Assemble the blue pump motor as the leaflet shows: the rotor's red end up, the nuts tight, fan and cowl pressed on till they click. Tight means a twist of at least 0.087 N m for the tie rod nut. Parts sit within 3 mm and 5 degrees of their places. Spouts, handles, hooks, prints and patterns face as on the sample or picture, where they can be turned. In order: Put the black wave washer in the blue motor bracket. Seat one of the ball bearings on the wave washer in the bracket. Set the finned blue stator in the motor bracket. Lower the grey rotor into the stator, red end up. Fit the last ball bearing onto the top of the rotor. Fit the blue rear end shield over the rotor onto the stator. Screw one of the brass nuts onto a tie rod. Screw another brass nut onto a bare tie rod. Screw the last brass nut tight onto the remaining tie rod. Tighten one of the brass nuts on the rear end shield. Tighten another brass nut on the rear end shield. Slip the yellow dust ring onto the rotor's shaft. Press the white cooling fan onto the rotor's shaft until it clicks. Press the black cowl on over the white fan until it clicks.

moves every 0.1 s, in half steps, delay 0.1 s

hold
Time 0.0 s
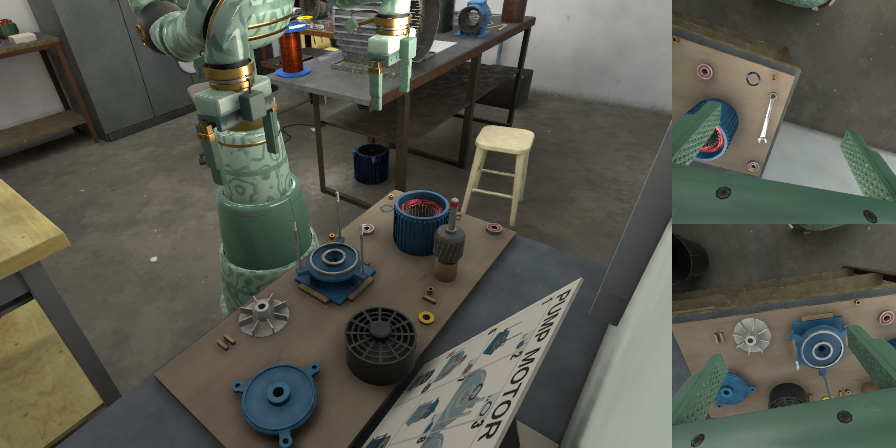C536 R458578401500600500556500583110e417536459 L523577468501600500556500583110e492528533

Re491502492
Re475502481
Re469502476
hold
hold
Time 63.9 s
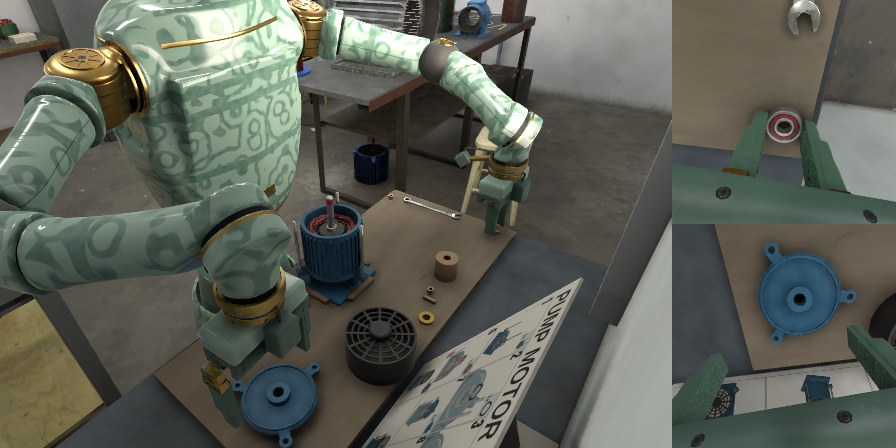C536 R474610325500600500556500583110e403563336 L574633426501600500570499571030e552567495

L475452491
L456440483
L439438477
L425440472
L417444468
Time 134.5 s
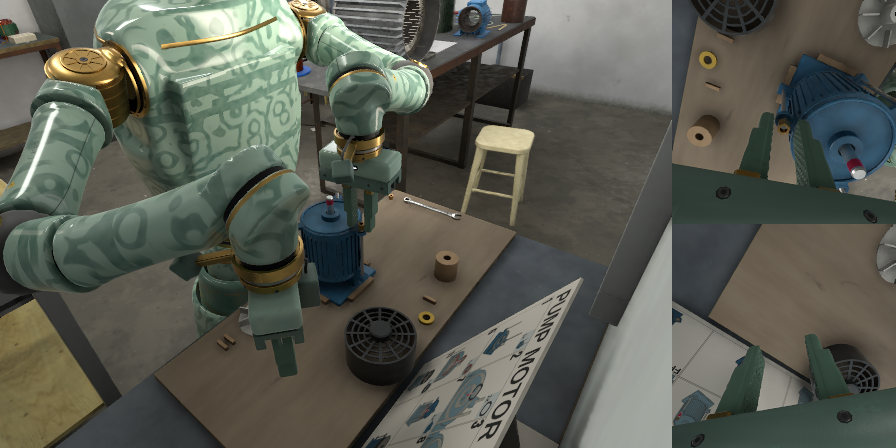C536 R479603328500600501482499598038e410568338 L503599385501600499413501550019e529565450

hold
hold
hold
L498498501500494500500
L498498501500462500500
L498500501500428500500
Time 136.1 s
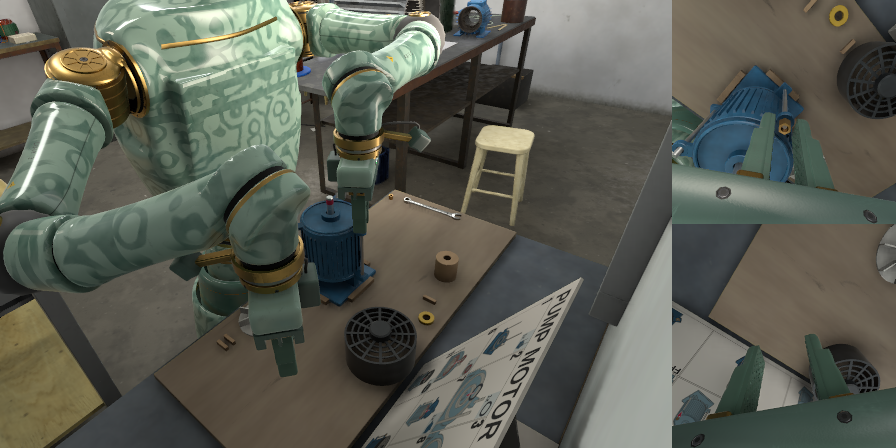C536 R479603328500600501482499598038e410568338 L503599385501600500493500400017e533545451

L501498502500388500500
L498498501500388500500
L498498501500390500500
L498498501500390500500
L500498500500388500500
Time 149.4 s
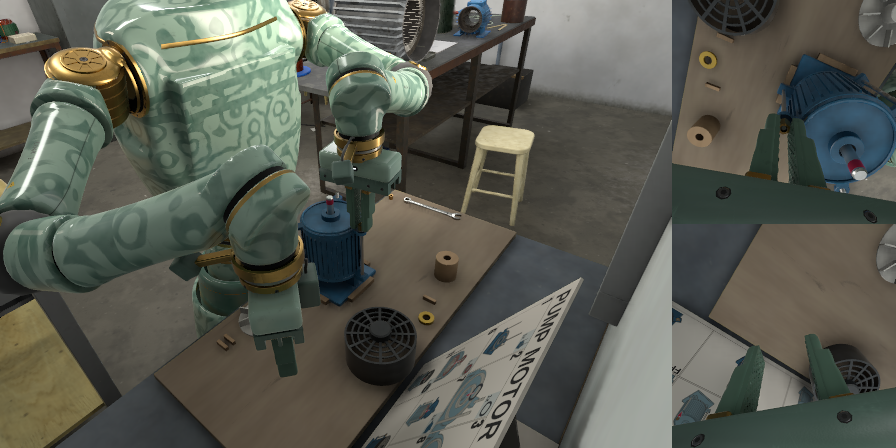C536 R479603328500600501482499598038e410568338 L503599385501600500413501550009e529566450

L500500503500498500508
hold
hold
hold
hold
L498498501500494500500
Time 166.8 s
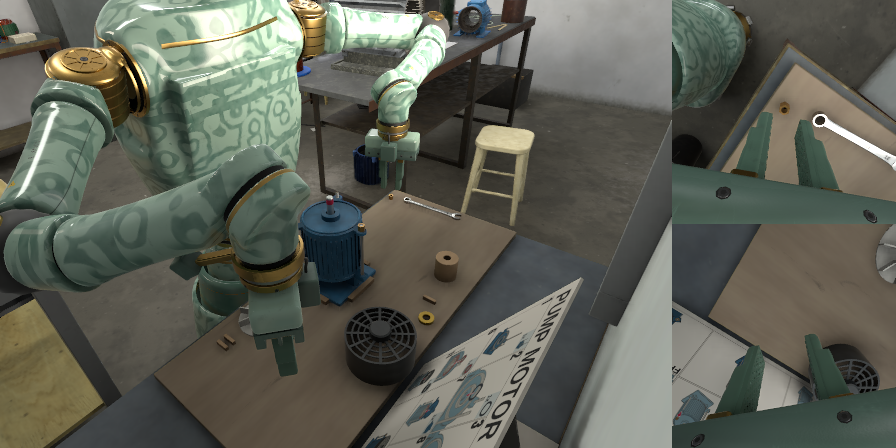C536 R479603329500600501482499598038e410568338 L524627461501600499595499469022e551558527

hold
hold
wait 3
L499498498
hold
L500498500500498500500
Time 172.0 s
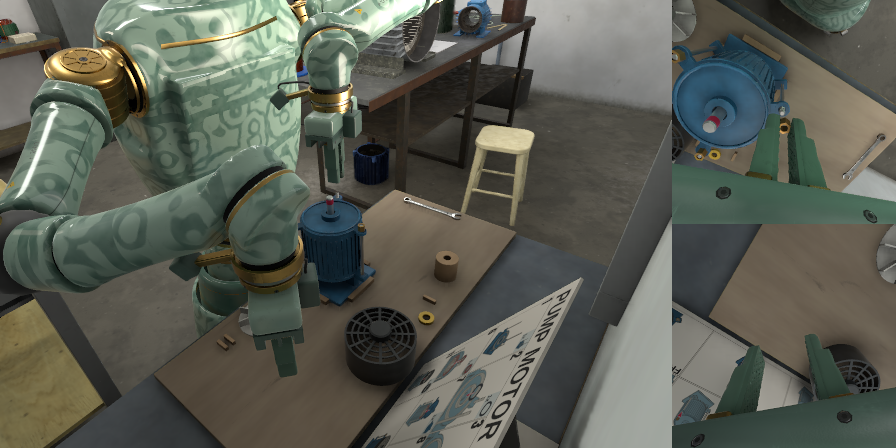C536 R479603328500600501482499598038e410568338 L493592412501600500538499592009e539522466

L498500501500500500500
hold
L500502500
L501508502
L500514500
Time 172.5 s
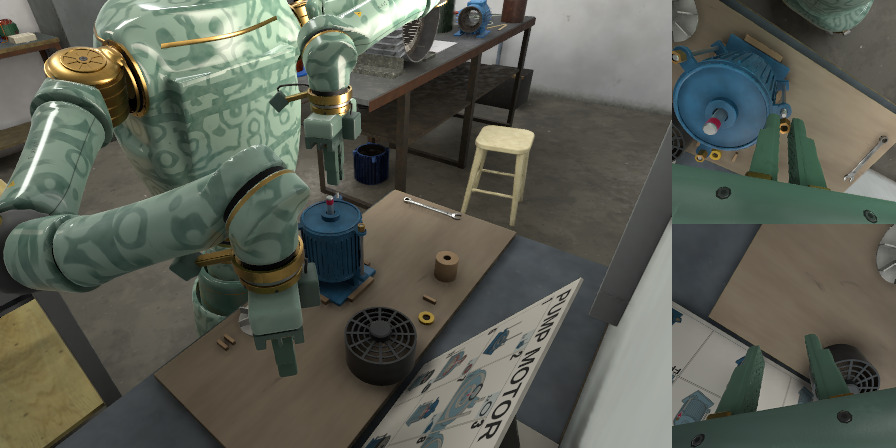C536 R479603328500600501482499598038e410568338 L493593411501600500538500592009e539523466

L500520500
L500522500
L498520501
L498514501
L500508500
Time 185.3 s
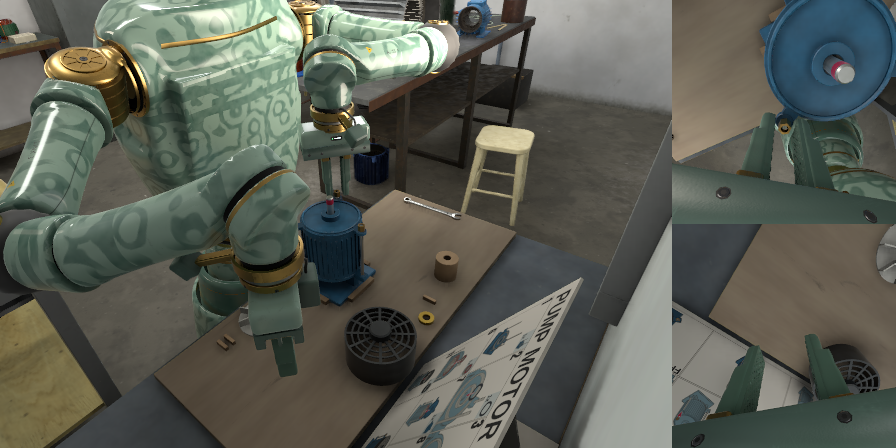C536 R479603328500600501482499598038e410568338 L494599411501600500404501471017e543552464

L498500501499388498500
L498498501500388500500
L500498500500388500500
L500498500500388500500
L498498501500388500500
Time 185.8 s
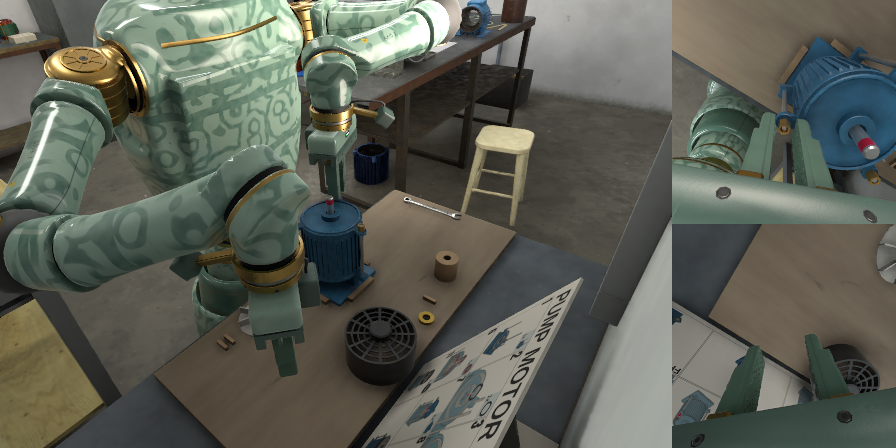C536 R479603328500600501482499598038e410568338 L494599411501600500477500403017e542539464

L498498501500388500500e494462502
L500498503499388498500
L500500503499388498500
L498498501500388500500
L498498501500388500500
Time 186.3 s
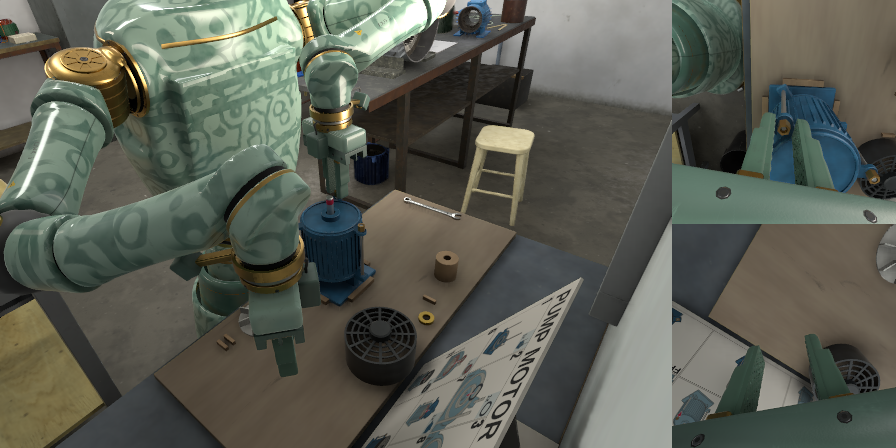C536 R479603328500600501482499598038e410568338 L494600412502600500572499431017e540527464

L500498500500388500500
L500500500498390501500
L498500501498390501500
L498498501500388500500
L500498500500388500500
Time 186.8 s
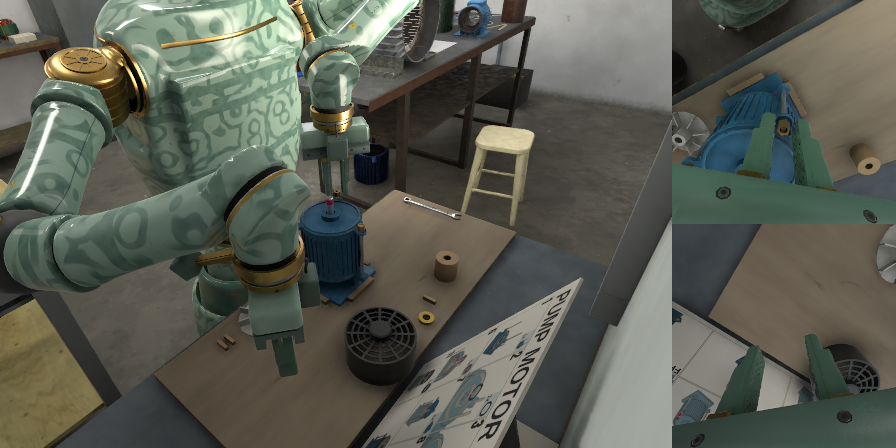C536 R479603328500600501482499598038e410568338 L494600412501600500596499527017e534515464

L500498500499394498500
L498498501500402500500
L498498501500428500500
L500498500500466500500
hold
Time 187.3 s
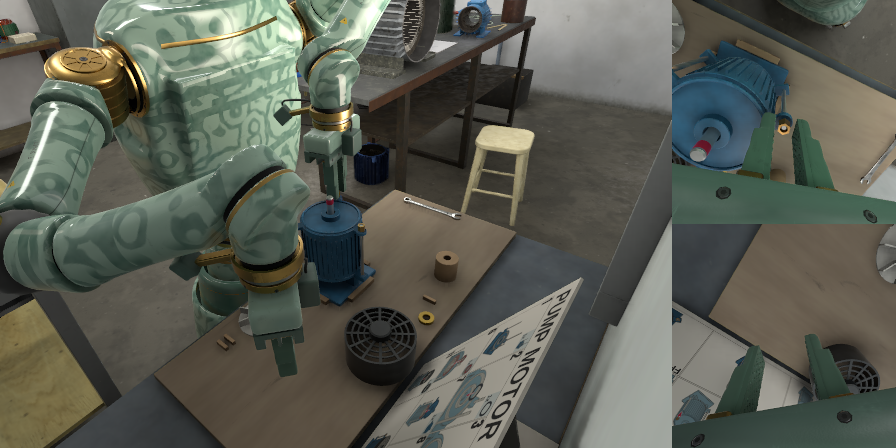C536 R479603328500600501482499598038e410568338 L494599412501600500546499589017e525504463

hold
hold
L498500501
hold
L498500504
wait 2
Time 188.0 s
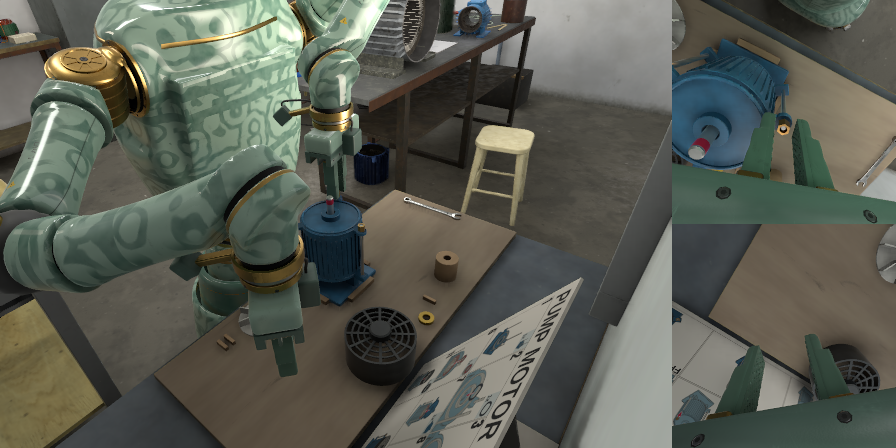C536 R479603328500600501482499598038e410568338 L493600412501600500545499589017e525504463

hold
L500500500500498500491
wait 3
L500500503500500500497
L500500503500500500507
L500500503500520500500
L500500503500556500500
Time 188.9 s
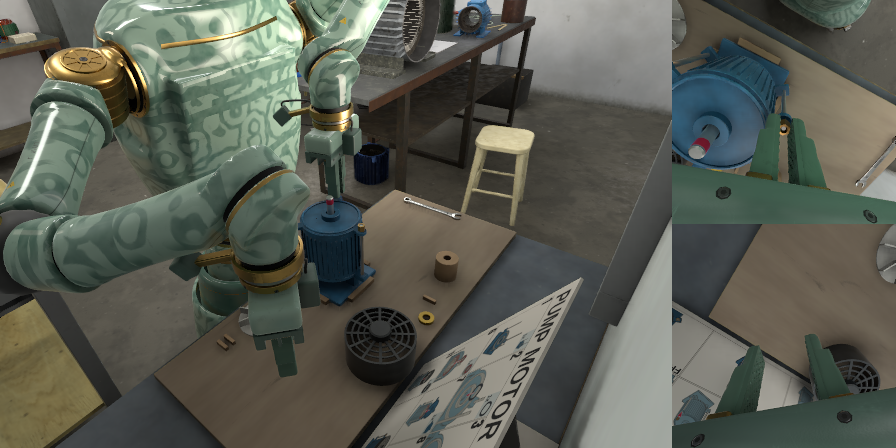C536 R479603328500600501482499598038e410568338 L493600412501600500544500590009e525504463

L500500503500586500500
L500500503500604500500
L500500503500610500500
L498500501501612502500
L498500501503612500500
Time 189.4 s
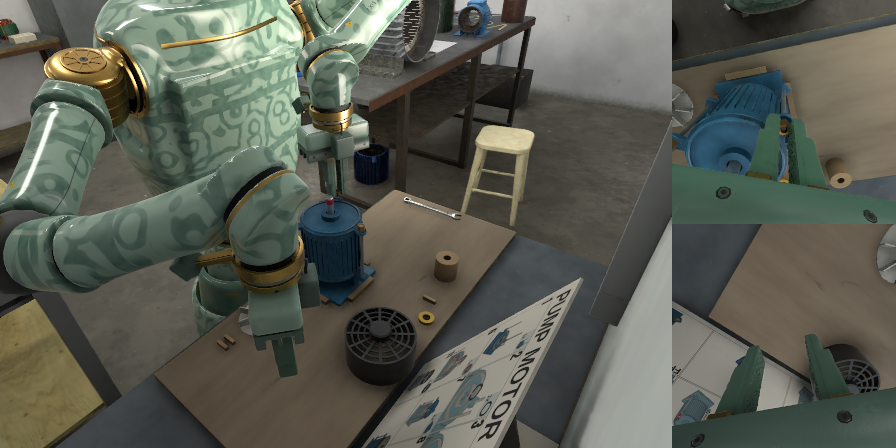C536 R479603328500600501482499598038e410568338 L494600412501600499594499534009e533513464

L498500501500612500500
L498500501500614500500
L498500501501614502500
L498500501501612502500
L498500501500612500500
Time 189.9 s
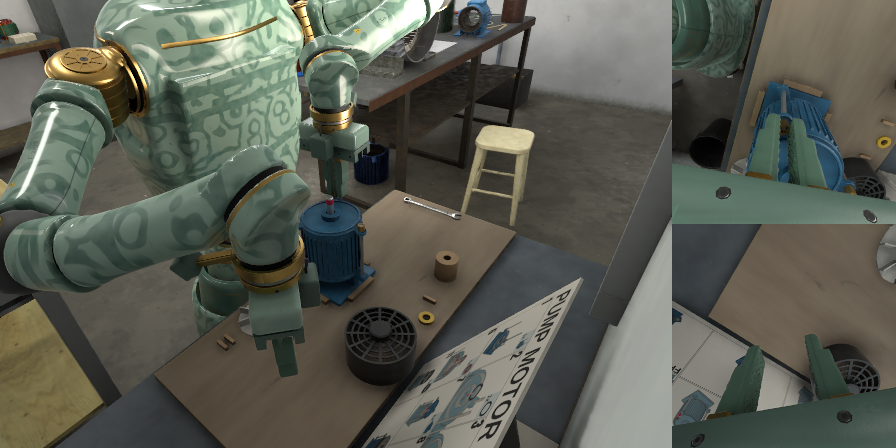C536 R479603328500600501482499598038e410568338 L494599412501600500576499436009e539526464

L498500501500612500500
L497500502501612502500
L497500502501612502500
L497500502501612502500
L497500502501612502500
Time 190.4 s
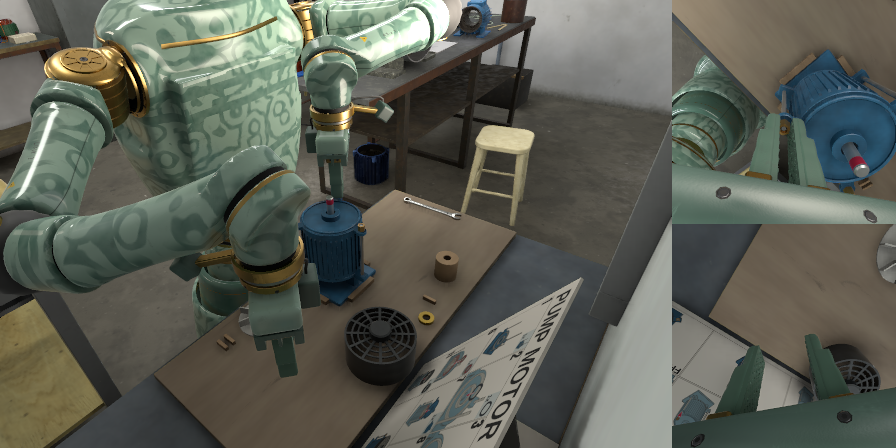C536 R479603328500600501482499598038e410568338 L494599411502600500483500401009e542538464

L497500502501612502500
L497500502501612502500
L498500504501612502500
L498500504501612502500
L498500504501612502500e496552498
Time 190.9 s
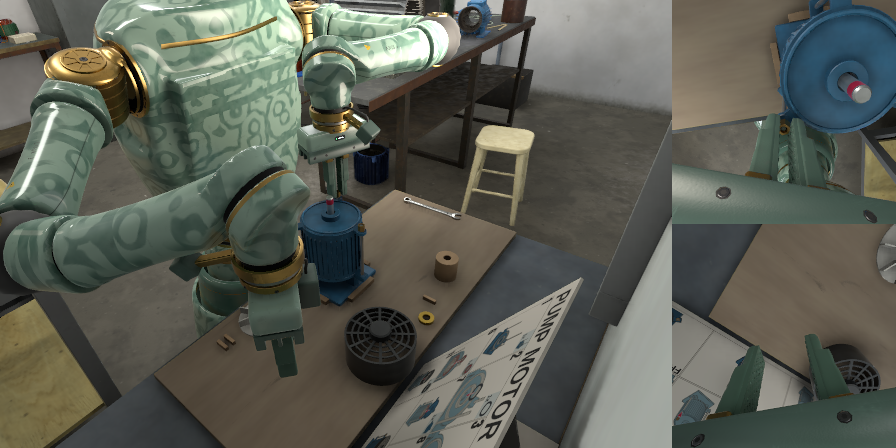C536 R479603328500600501482499598038e410568338 L494599411501600500407501464009e543549464

L498500504501614502500
L500502503501612502500
L500502503501608502500
L500502503500598500500
L500502503500572500500
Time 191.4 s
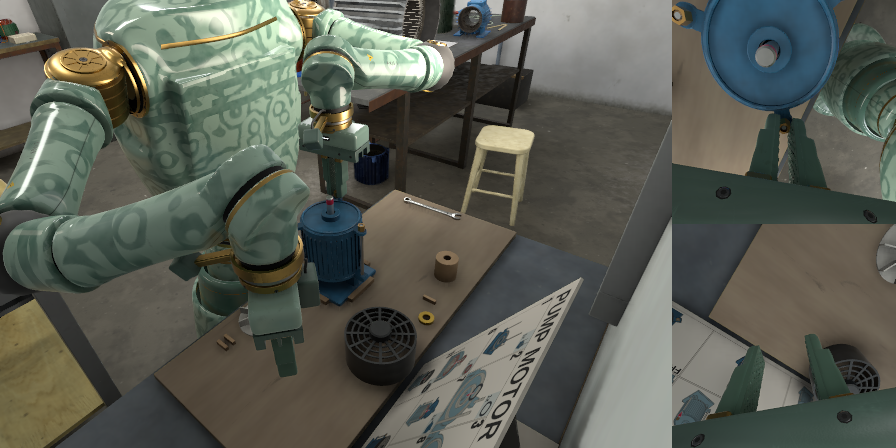C536 R479603328501600501482499598038e410568338 L494599411501600500421501561009e541561463

L500502503500534500500
L500502503501510502500
hold
hold
L500502503500498500510
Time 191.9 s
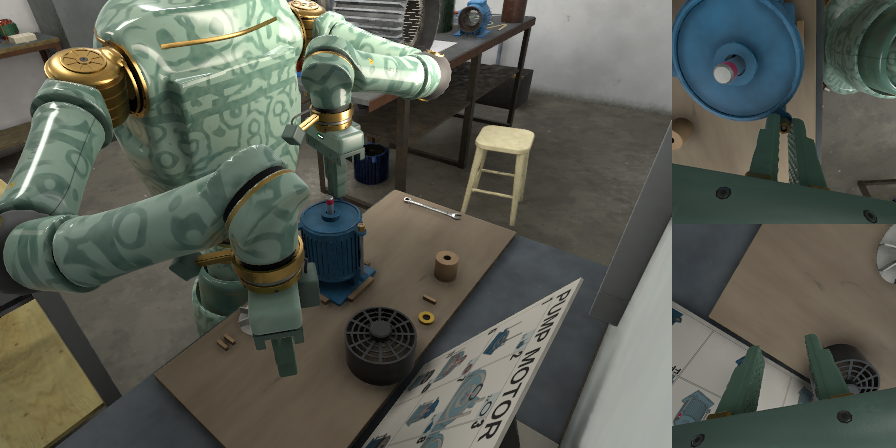C536 R479603328500600501482499598038e410568338 L494599411501600500446501584009e540565463

L500502503500498500508
hold
hold
hold
hold
L498498501500480500500e499496498
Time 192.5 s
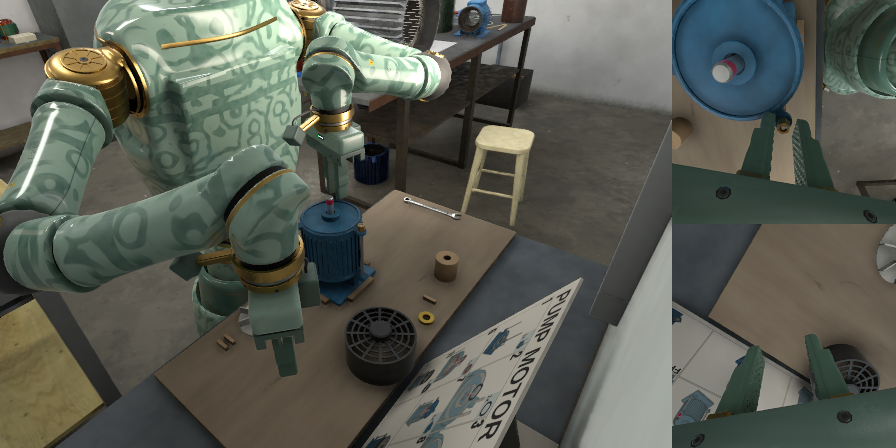C536 R479603328500600501482499598038e410568338 L494600411501600500445501584017e540565463

L498498501500444500500
L500498500499414498500
L500500500499398498500e510462503
L498498501500390500500
L498498501500388500500
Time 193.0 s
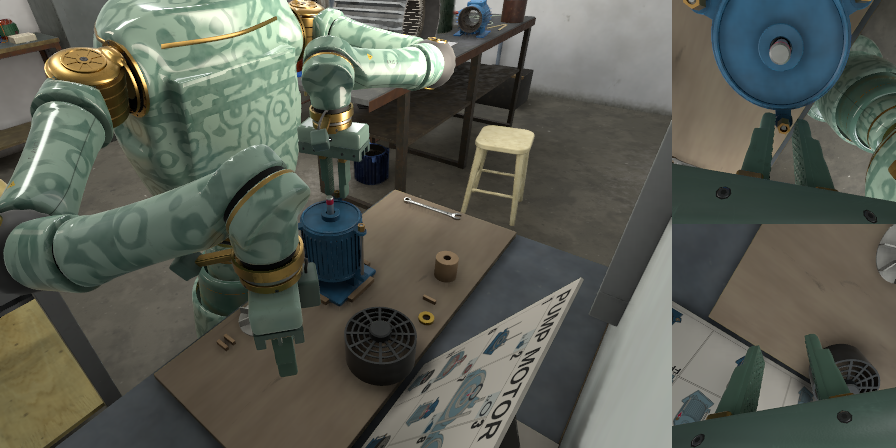C536 R479603328500600501482499598038e410568338 L494600411501600500405501532017e542559464

L500498500499388498500e505456504
L500500500499388498500
L498498501500388500500
L500498503500388500500
L501498502500388500500
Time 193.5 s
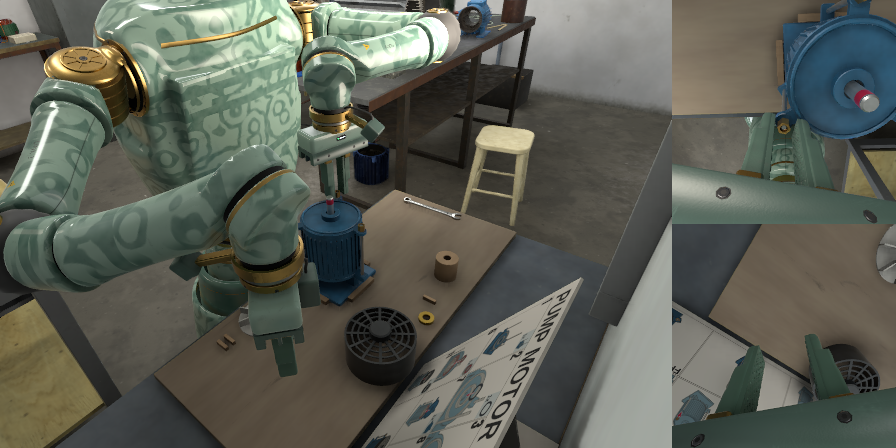C536 R479603328500600501482499598038e410568338 L494600411501600500425501434017e543547464

L500498500499388498500e498462501
L498498501499388498500
L498500501500390500500
L498498501500388500500
L498498501500388500500
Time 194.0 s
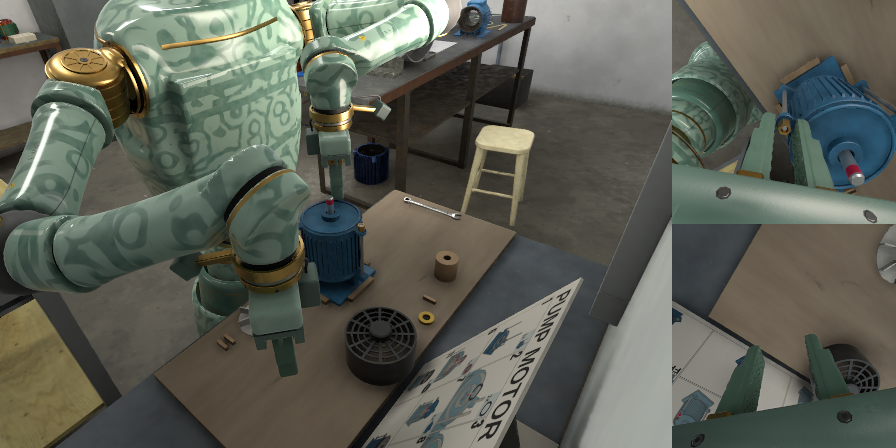C536 R479603328500600501482499598038e410568338 L494600412501600500518500402017e542535464

L498498501500388500500
L500500500499388498500
L500500500499388498500
L498498501498388501500
L498498501498388501500
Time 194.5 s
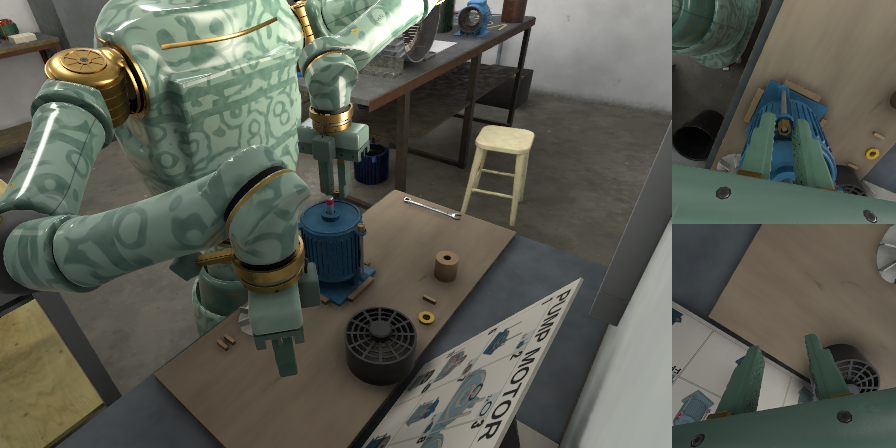C536 R479603328500600501482499598038e410568338 L494600412502600500594499466017e537522464

L498498501500390500500
L500498500500388500500
L500498500500388500500
L501498502500394500500
L498498501499402498500
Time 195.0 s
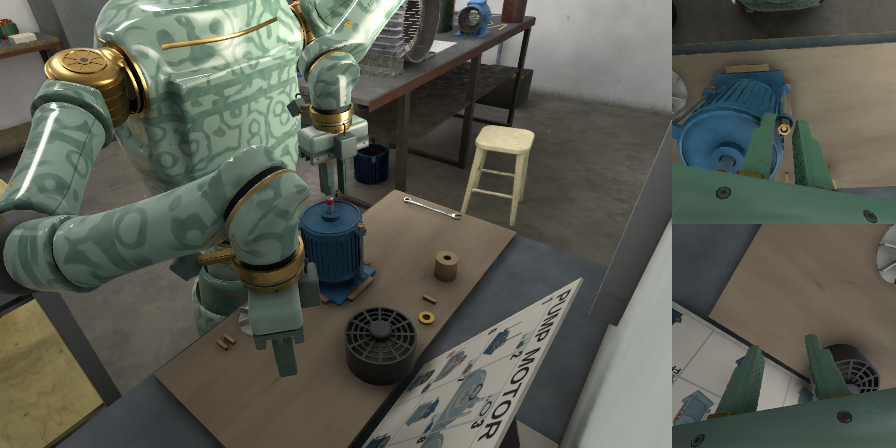C536 R479603328500600501482499598038e410568338 L494600412501600500578499563017e530510463

L498500501497428500500
L498500501500466500500
hold
L500498500500500500500
hold
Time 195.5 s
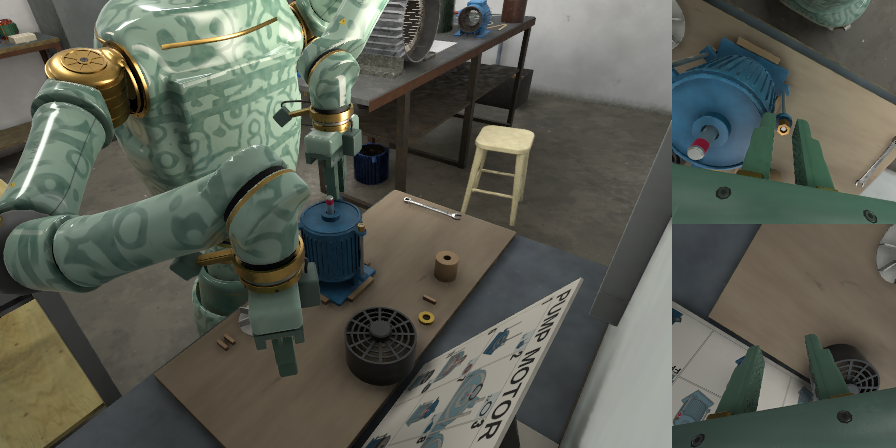C536 R479603328500600501482499598038e410568338 L494600412501600500545499590017e524504462

L498498501500500500491
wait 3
L501500502500500500497
L501500502500500500507
L501500502500520500500
L500500503500556500500
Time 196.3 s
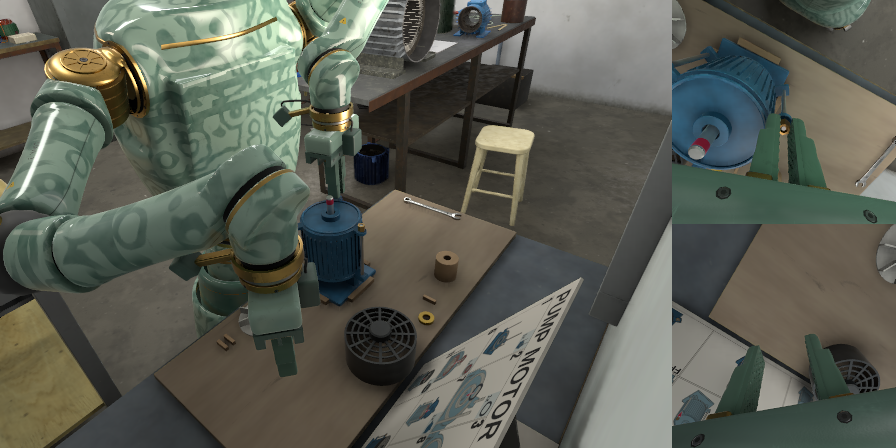C536 R479603328500600501482499598038e410568338 L493600412501600500544499590009e524504463

L500500503500586500500
L498500501500604500500
L498500501500610500500
L500500500501612502500
L500500500501612502500
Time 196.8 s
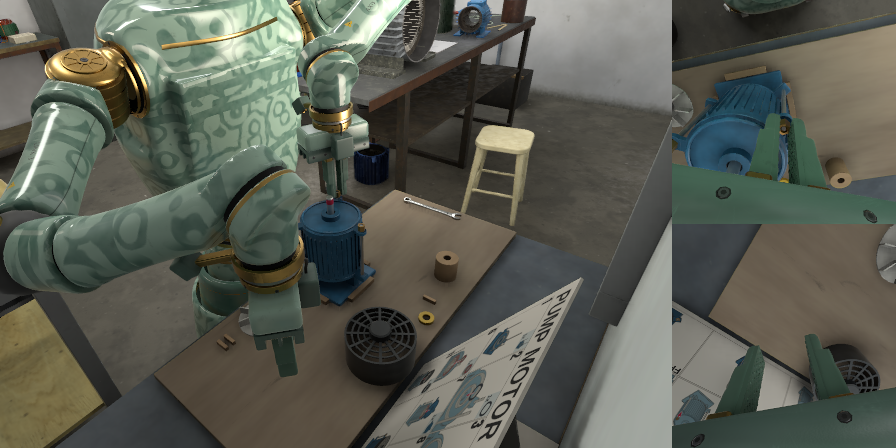C536 R479603328500600501482499598038e410568338 L494600412502600499594499533009e532513464

L498500501500612500500
L498500501500612500500
L498500501500612500500
L498500501501610502500
L498500501501612502500
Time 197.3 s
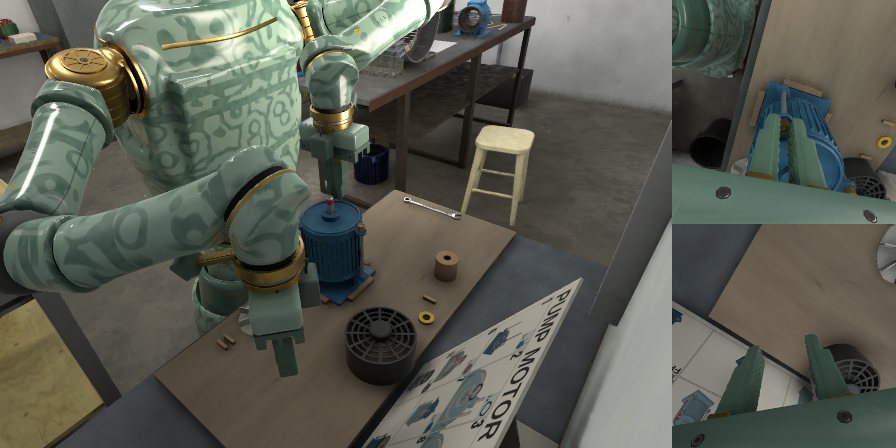C536 R479603328500600501482499598038e410568338 L494600412501600500576499436009e539526465

L498502501500612500500
L498502501500612500500
L498502501501612502500
L497502502501612502500
L497502502501612502500
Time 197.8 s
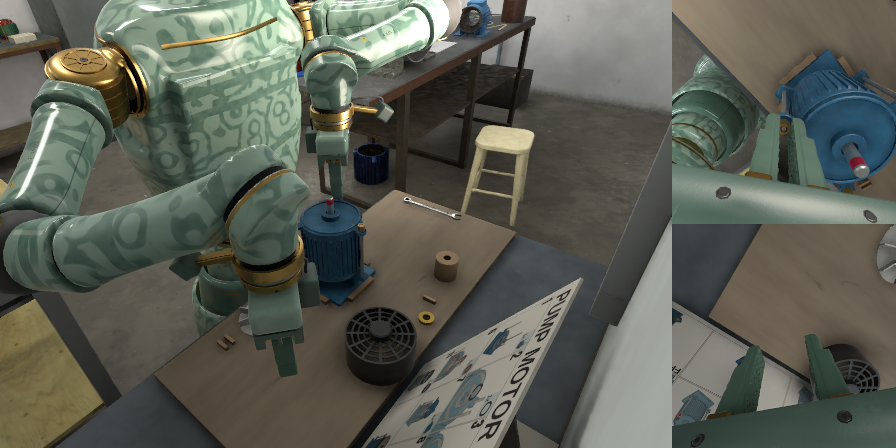C536 R479603328500600501482499598038e410568338 L494599411501600500483500401009e542538464

L497502502500612500500
L497500502501612502500
L498500504501612502500
L498500504501612502500e497552500
L498502504501612502500
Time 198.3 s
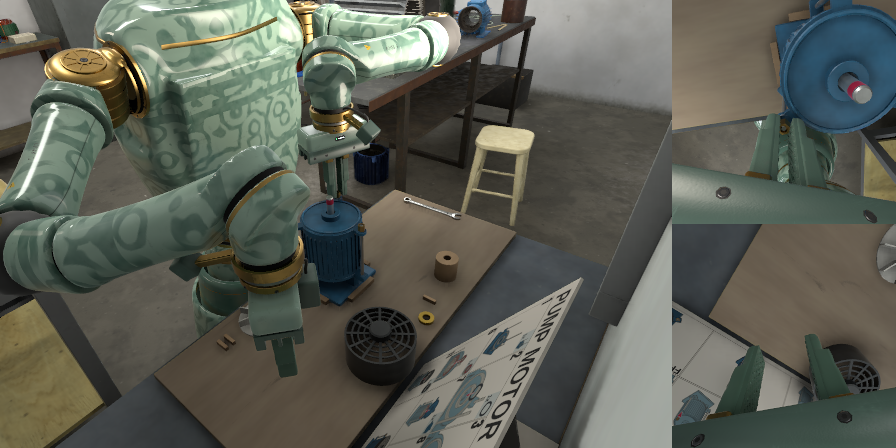C536 R479603328500600501482499598038e410568338 L494599411501600500407501464009e543549464

L500502503501614502500
L500502503501614502500
L500502503500608500500
L500502503500598500500e489544496
L500502503500572500500
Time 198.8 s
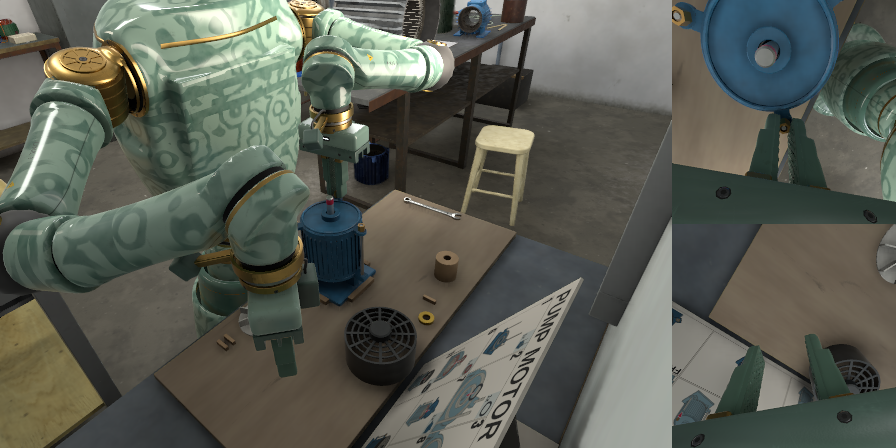C536 R479603328500600501482499598038e410568338 L494599411501600500421501561009e541561463

L500502503501534502500
hold
L500502503500500500500
hold
hold
L500502503502500499510
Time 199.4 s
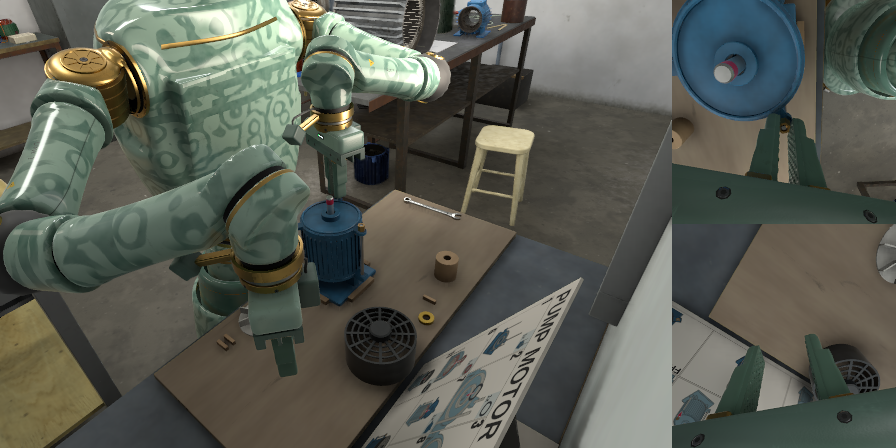C536 R479603328500600501482499598038e410568338 L494599411501600499445501584009e540566463

L500502503502500499508
hold
hold
hold
hold
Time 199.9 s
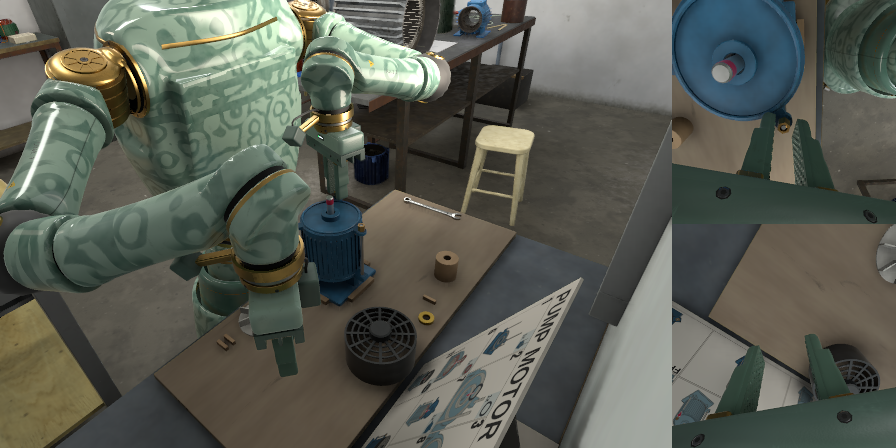C536 R479603328500600501482499598038e410568338 L494600411501600500445501584017e540566463

L500498500500478500500
L498498501500444500500
L498498501500414500500
L498500501499398498500e508464504
L500498500499390498500
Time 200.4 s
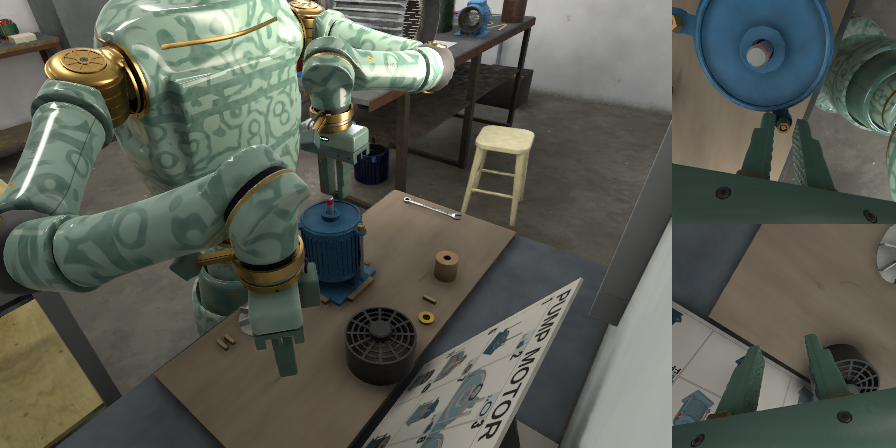C536 R479603328500600501482499598038e410568338 L494600411501600500414501550017e541561463

L498498501500388500500
L500498500498388501500
L500500500499388498500e505460504
L498498501499388498500
L498498501500390500500
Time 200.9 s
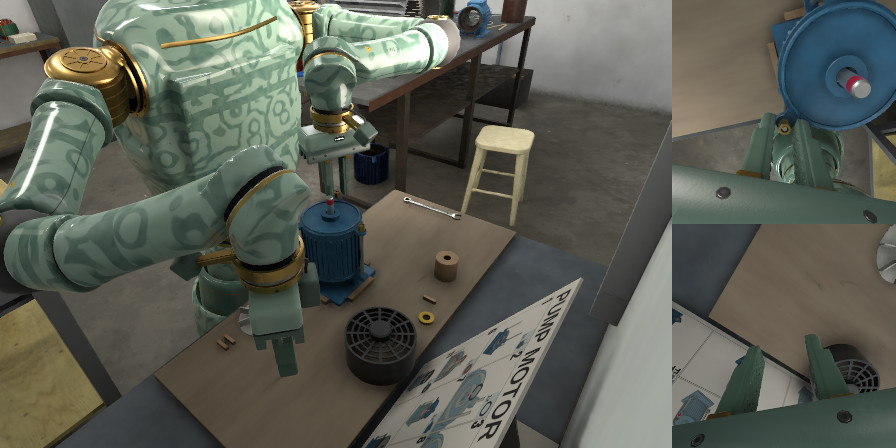C536 R479603328500600501482499598038e410568338 L494600411501600500413501451017e543549464

L498498501500390500500
L498500501500388500500
L498498501499388498500
L501498502499388498500e493458501
L501498502500388500500
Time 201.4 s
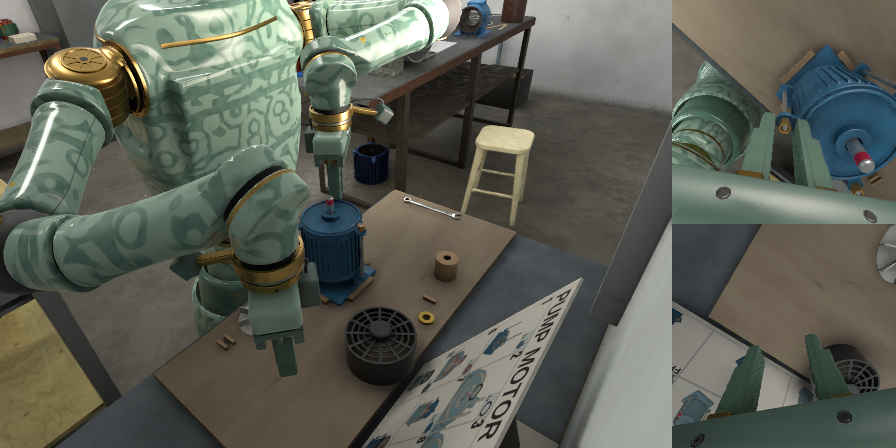C536 R479603328500600501482499598038e410568338 L494600412502600500497500400017e542537464

L500500500500388500500
L498498501500388500500
L498498501500388500500
L498498501500388500500
L500500500499388498500
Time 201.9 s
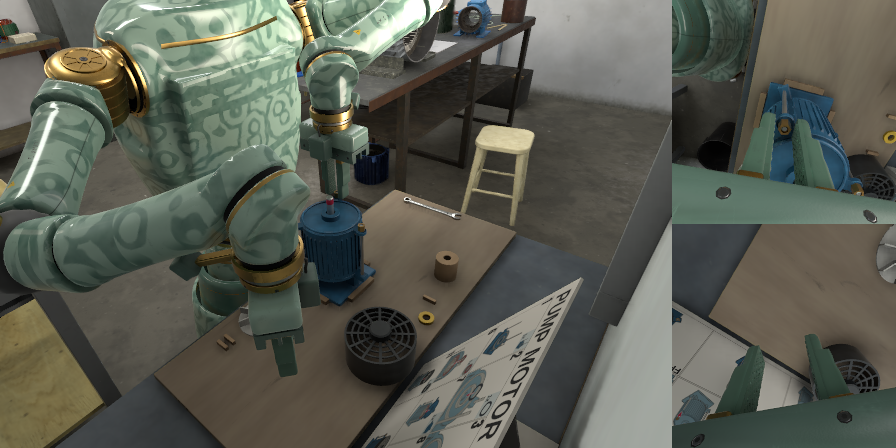C536 R479603328500600501482499598038e410568338 L494600412501600500585499447017e539525464

L498500501499388498500
L498498501498388501500
L498498501498388501500
L498498501500388500500
L498498501500394500500
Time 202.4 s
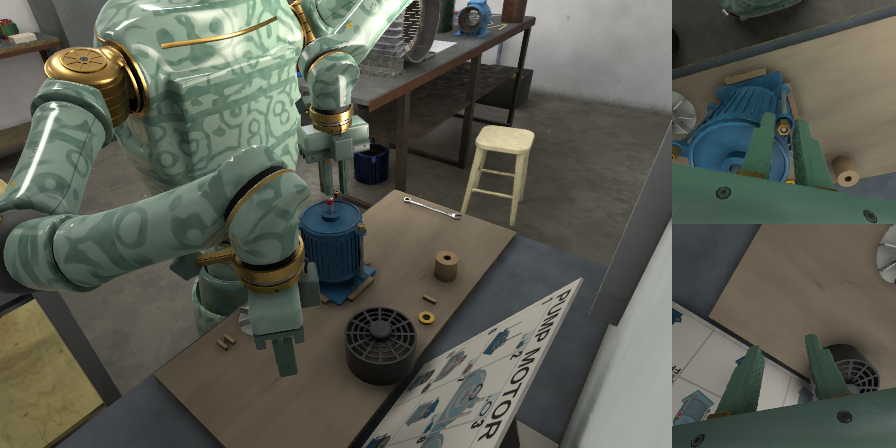C536 R479603328500600501482499598038e410568338 L493600412501600500589499546017e532512464

L500498500500402500500
L501500502500428500500
L501500502499466498500
hold
L498498501
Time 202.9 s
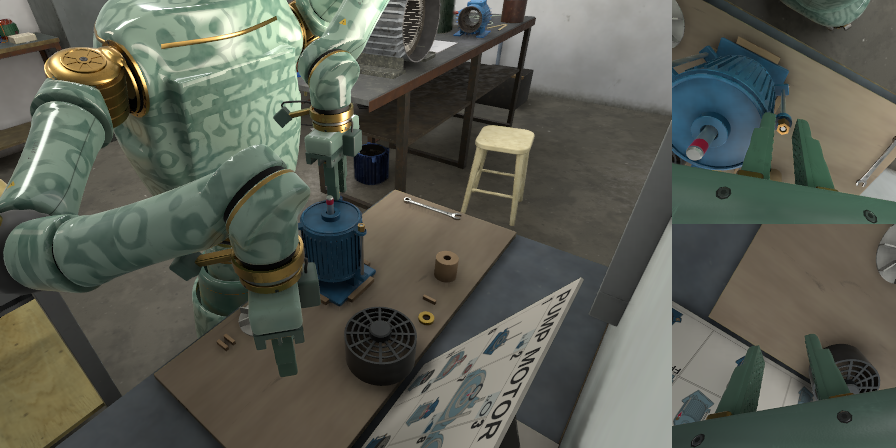C536 R479603328500600501482499598038e410568338 L494600412502600500544499590017e524504462

hold
hold
L500500500500500500491
hold
hold
hold
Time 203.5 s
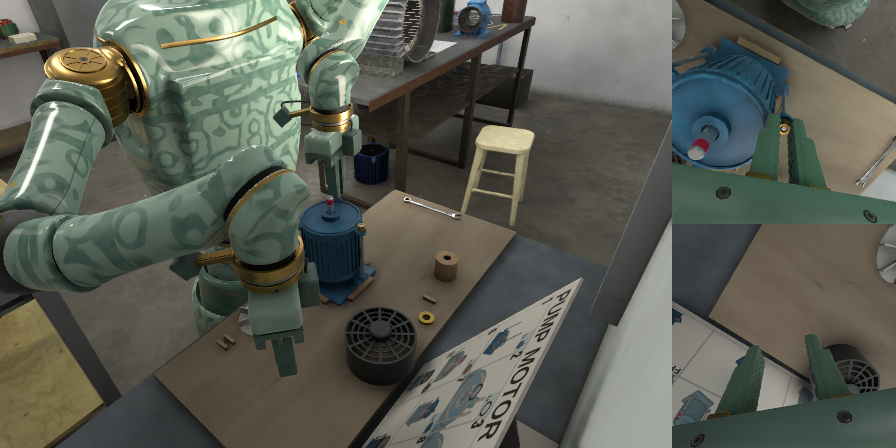C536 R479603328500600501482499598038e410568338 L494600412502600500545499589009e524504462

L498500501500500500497
L498500501500500500507
L498500501500506500500
L498500501500538500500
L498500501501576502500
L500500503501600502500
L498500501501608502500
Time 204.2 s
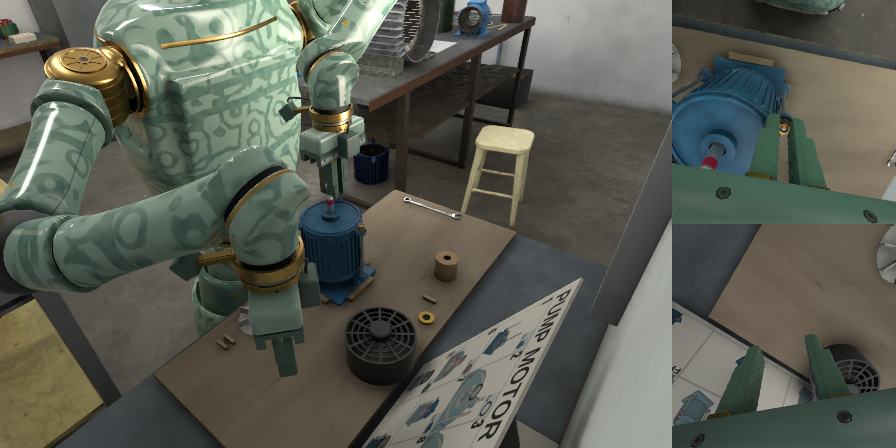C536 R479603328500600501482499598038e410568338 L494600412501600500574499567009e527507463

L498500501500612500500
L498500501500614500500
L498500501501614502500
L498500501501612502500
L498500501500612500500
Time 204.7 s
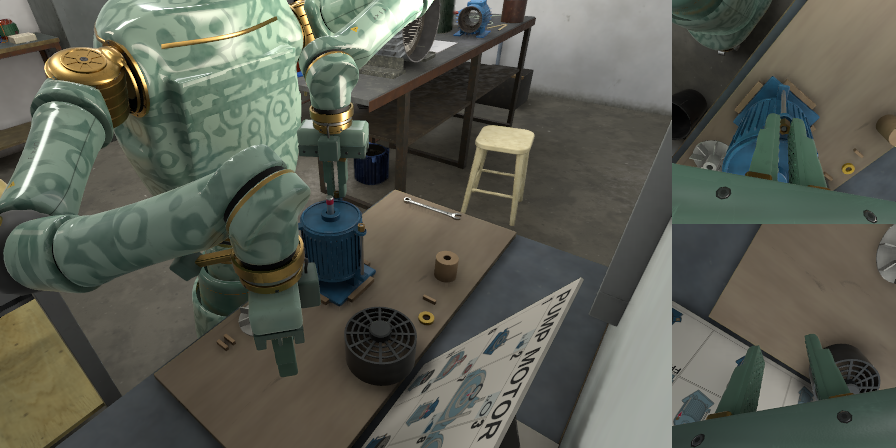C536 R479603328500600501482499598038e410568338 L494600412501600500595499470009e536520464

L498500501500612500500
L498500501501612502500
L498500501501612502500
L498500501500612500500
L498500501500612500500
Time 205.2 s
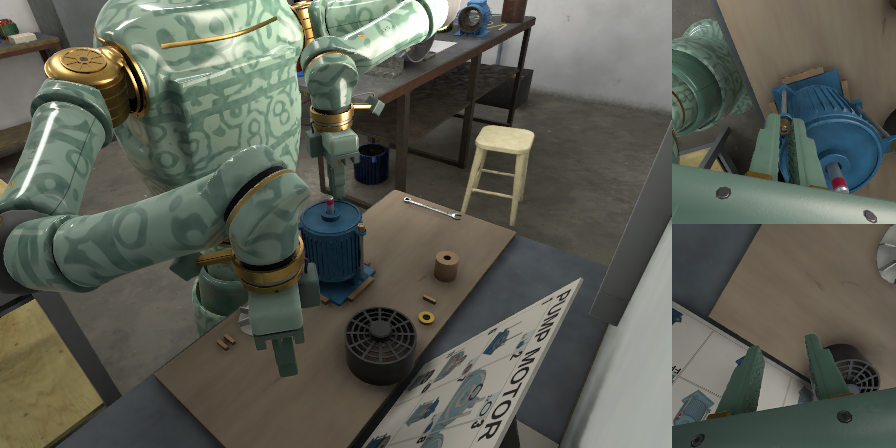C536 R479603328500600501482499598038e410568338 L494600411501600500523500403009e541532464

L498500501501612502500
L498500501501612502500
L497500502501612502500
L497500502501610502500
L498500504500604503500
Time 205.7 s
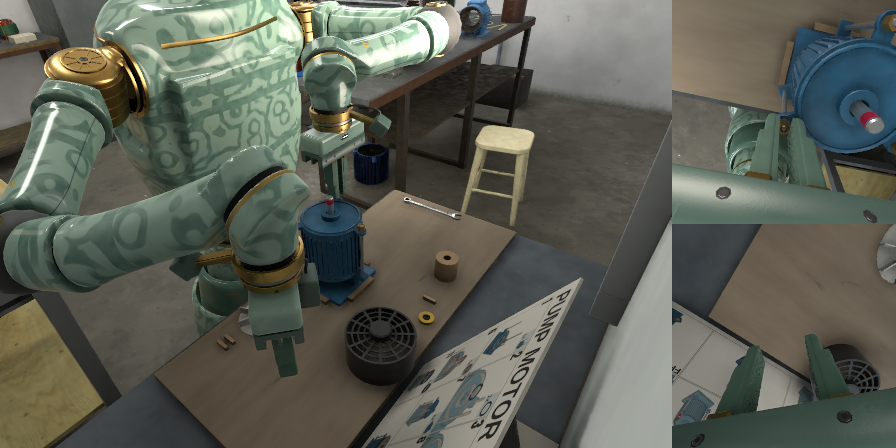C536 R479603328500600501482499598038e410568338 L494600411502600500428501431009e543544464

L500500503500592503500e500546500
L500500503500558500500
hold
hold
hold
